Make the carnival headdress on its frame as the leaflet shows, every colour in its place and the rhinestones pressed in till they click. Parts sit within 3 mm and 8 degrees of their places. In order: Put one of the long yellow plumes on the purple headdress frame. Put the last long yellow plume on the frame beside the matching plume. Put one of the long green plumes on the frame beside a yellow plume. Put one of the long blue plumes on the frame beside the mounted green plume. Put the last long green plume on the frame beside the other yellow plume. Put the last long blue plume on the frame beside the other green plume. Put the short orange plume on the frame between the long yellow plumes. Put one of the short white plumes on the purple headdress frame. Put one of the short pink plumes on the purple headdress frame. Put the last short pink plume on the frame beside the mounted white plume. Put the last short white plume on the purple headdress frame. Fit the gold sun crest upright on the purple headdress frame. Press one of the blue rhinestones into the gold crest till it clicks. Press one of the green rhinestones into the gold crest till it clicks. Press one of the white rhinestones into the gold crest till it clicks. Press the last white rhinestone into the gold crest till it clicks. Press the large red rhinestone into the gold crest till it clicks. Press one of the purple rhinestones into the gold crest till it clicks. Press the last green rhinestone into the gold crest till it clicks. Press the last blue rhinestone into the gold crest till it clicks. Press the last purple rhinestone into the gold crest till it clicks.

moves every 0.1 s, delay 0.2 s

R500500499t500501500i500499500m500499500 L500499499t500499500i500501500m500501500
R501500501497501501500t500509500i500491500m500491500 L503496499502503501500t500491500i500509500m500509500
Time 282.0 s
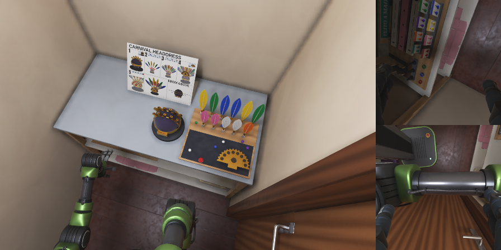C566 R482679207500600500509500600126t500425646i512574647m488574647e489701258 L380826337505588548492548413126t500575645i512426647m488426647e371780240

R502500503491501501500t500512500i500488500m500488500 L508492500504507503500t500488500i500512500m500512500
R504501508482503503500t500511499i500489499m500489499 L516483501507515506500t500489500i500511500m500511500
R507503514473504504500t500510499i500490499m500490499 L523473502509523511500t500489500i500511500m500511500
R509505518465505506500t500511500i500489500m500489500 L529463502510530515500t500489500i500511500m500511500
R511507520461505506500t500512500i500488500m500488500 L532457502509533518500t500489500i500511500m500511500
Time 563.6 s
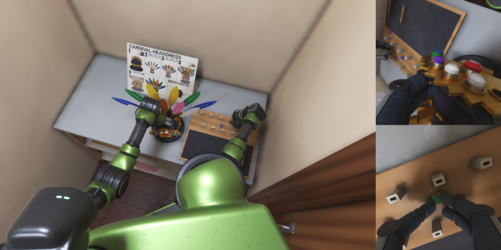C566 R569798382508600495585491448005t500488645i512509647m488511646e533723305 L474768369557582503418557493000t500509642i512496647m488495647e427707287

Rm500496500 Lt500477485i500521487m500520487
Rt500502500i500498500m500500499 Lt500487492i500514492m500513492
Rt500505498i500495499m500499499 Lt500493496i500509496m500508496
Rm500499499 Lt500499500i500504499m500503499
Lt500504502i500499501m500498501
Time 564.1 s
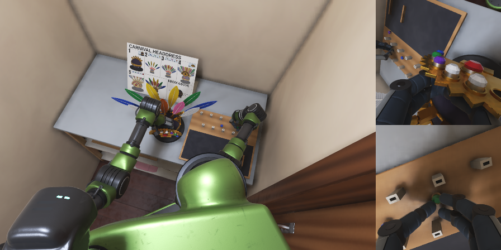C566 R569799382508600495585491448002t500489645i512509647m488507646e533723305 L474768369557582503418557493000t500500638i512501644m488501643e427707287

Rt500503499 Lt500509504i500495503m500494503
hold
Rt500503499m500499500
Lt500505502
Ri500496499 Lt500496498i500503498m500504498
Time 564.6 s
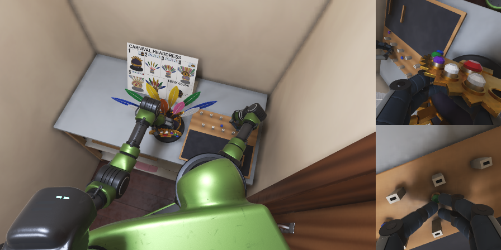C566 R569799382508600495585491448000t500491644i512509646m488505645e533723305 L474768369557582503418557493000t500508642i512497647m488496647e427707287

Lt500482491i500514492m500515492
Lt500472482i500523485m500524485
Ri500495498m500499500 Lt500477485i500521487m500520487
Rt500503499 Lt500486492i500514492m500513492
Lt500493496i500509495m500508496
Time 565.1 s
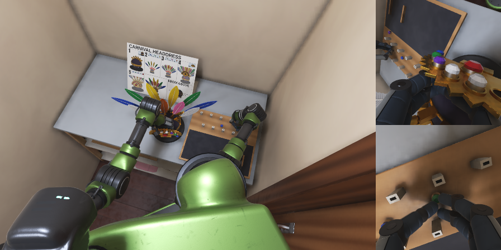C566 R569798382508600495585491448000t500491644i512508647m488504645e533723305 L474768369557582503418557493000t500500638i512501644m488502643e428707287

L498499499t500498499i500504498m500503499
R499498499 L496499501t500504502i500499501m500498501
R499497499 L494499503t500509504i500495503m500494503
R499494499 L489500503
R500490499t500504499 L484500502
R500479499i500495498m500499499 L479500501
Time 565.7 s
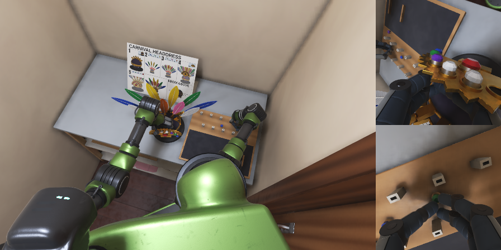C566 R569798382508600495585491448000t500491644i512508647m488504645e532723305 L472768370557582503418557493000t500505641i512497646m488497646e427706288

R500470498t500505498i500494498m500498499 L476499500t500490495i500509495m500509495
R498471499t500506497i500493497 L474499499t500477486i500519488m500520488
R492478499500500498500m500498499 L473501499t500472481i500523485m500524485
R475488498499497491500 L473503500t500481488i500516490m500516490
R455494494499493483500t500506497 L474505500t500490494i500510495m500510495
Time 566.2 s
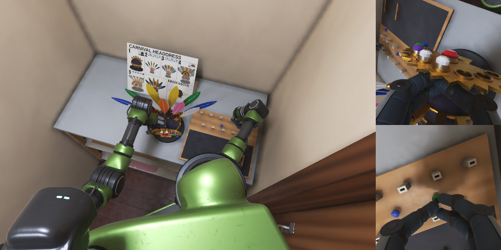C566 R568788382508600495585491448000t500492644i512509647m488503645e531724303 L462769371557582503418557493000t500500638i512502643m488502643e422709287

R436497486501487474500i500492497m500498499 L476505500t500496498i500505498m500505498
R425496477505482468500 L478504499t500501501i500501501m500500501
R425494470509478467500 L484502499t500507503i500496502m500496502
R430493466513476468500t500507497i500491496m500498499 L489501498t500509504i500494503m500494503
R436492465517475472500 L495500498
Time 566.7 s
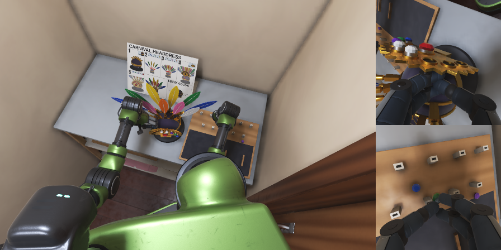C566 R543786376545589505584460464000t500492644i512509647m488503644e511733283 L452771372557582503418557493000t500503639i512500645m488500645e417710286

R439493465520474475500
R441492466522472478500 Lt500497499i500503498m500503498
R442492466523471480500 Lt500482491i500515492m500515492
R443492468524471482500 Lt500472482i500524485m500523485
R443492470523472485500 Lt500476484i500520487m500520487
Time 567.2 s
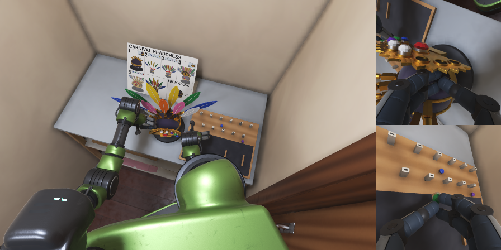C566 R516782363564558550574436480000t500493644i512509647m488503644e511733247 L451771372557582503418557493000t500505641i512499645m488499645e417710287

R444493473523472487500 Lt500486491i500513492m500513492
R444494475521473489500 Lt500493496i500508496m500508497
R446495479520475489500 Lt500498499i500503499m500503499
R445495483518477489500 Lt500504502i500498501m500498501
R440496487518477488500 Lt500509504i500494503m500494503
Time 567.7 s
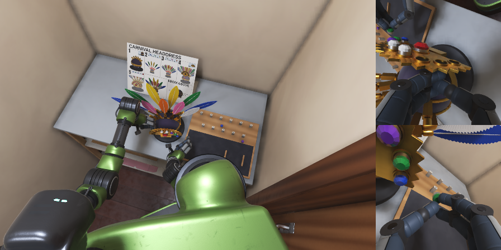C566 R491778352544523587567427486000t500493644i512509647m488503644e531727238 L451771372557582503418557493000t500501639i512501644m488501644e417710287

R433495491518477486500
R433496496517480485500 L499499499
R438497502515484486500
R450499507511489488500 Lt500489495i500509496m500509496
R464500510507493491500 Lt500476486i500519489m500520489
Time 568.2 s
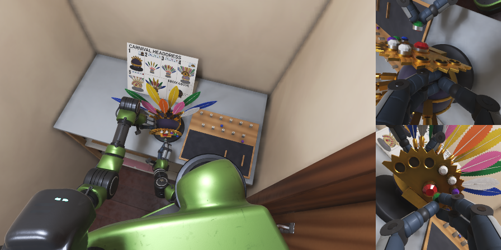C566 R462776350515492599555418485000t500493644i512509647m488503644e532730252 L451771372557582503418557493000t500510643i512495647m488495647e417710287

R481499514 Lt500472481i500524485m500524485
R494499516 Lt500482488i500517489m500517489
R501498512 Lt500490494i500510494m500510494
Lt500496498i500505498m500505498
Lt500501501i500501500m500501500
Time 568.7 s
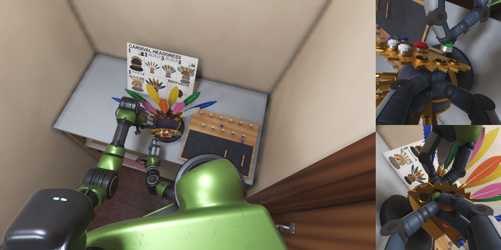C566 R453776355509485599549414483000t500493644i512509647m488503644e524733256 L451771372557582503418557493000t500500638i512502643m488502643e417710287

Lt500507503i500496502m500496502
Lt500509504i500494503m500494503
R500500499500501500500
R500499502499502500500 L499499497t500507503
R499498504499502500500 L499500495500500499500t500503501i500499500m500499500
R499498505499502500500 L499500494t500488495i500510495m500510495
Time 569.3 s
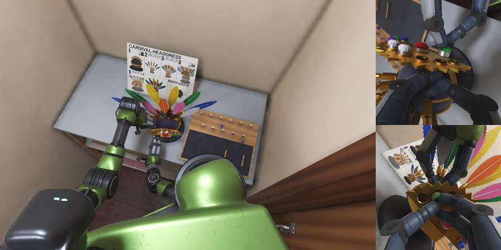C566 R454776356509486599549414483000t500493644i512509647m488503644e523733256 L451771372557582503418557493000t500508642i512496647m488496647e417710286

R499498504 L499500494t500476486i500520488m500520488
R500499503 Lt500472481i500524485m500524485
Lt500481488i500517490m500517490
R500499500 Lt500490495i500512494m500510495
Lt500496498i500507497m500505498
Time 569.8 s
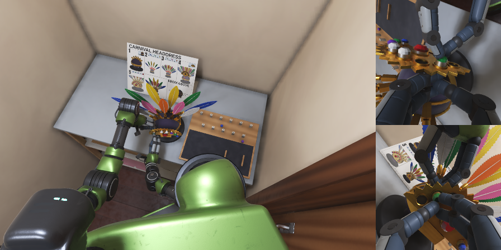C566 R454775358511487598549414483000t500493644i512509647m488503644e522733257 L451771370558582503419558493000t500499638i512501644m488502643e417712285

L499500498t500501501i500502500m500501500
Lt500507503i500497502m500496502
Lt500509504i500495503m500494503
R499499500501500500500t500510495i500488495m500495498 Lt500508503i500496502
R499501502504502500500t500520488i500480490m500487493 L500500497
R498501504506503500500t500529480i500472484m500480488 L500500496
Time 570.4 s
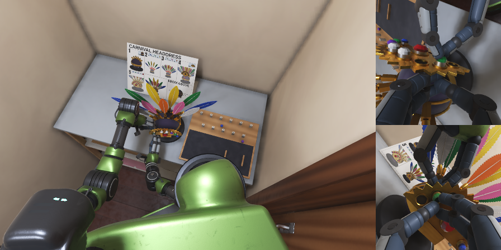C566 R454775358511487598549414483000t500493644i512509647m488502644e522733257 L450771370558582503419558493000t500504640i512498646m488498646e417712285

R498501504505503500500 L500500495t500496499i500502499m500504498
R499500504503502500500i500470483 L500500494t500482491i500513493m500515492
R499499504 Lt500472482i500522485m500524485
Lt500477484i500521486m500520487
Lt500487492i500516491m500514492
